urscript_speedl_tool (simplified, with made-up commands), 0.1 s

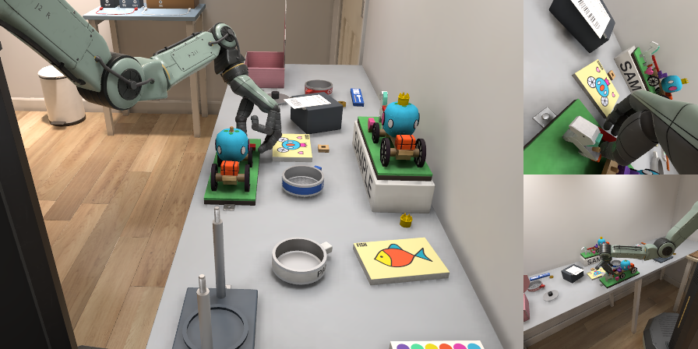R -17 512 1060, -16 89 -43, 99 14 -7, 22, tips 19 35 149, 30 76 150, 8 77 150, -13 49 80. Base. Camera 558, 0 49 87, 100 0 0

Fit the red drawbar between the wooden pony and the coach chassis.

speedl(in_tool([0.000, 0.000, 0.000, 0.00, 0.00, 0.00]), a=5)
rq_move(228)
set_thumb([0.000, 0.010, 0.000])
set_index([0.000, -0.020, 0.000])
set_middle([0.000, -0.020, 0.000])
set_ring([0.000, 0.000, 0.000])
set_base([0.000, 0.000, 0.00])
